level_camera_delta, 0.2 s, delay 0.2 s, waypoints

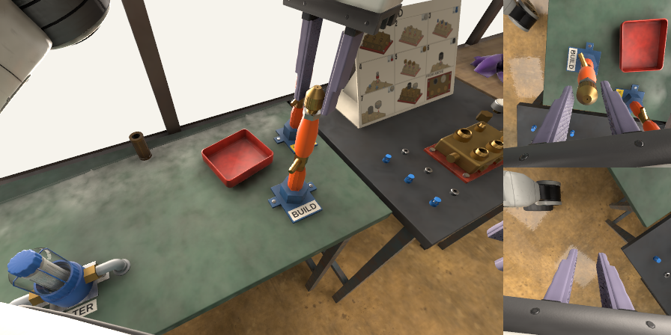R 304 284 114, 0 100 0, 34 0 94, 30. L 100 228 334, 0 100 0, -68 0 73, 42. Base. Head 12 50. Camera 503, 0 77 64, 100 0 0

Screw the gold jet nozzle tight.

R500500500500500500500 L500481500500501500500 B500500500 E498500
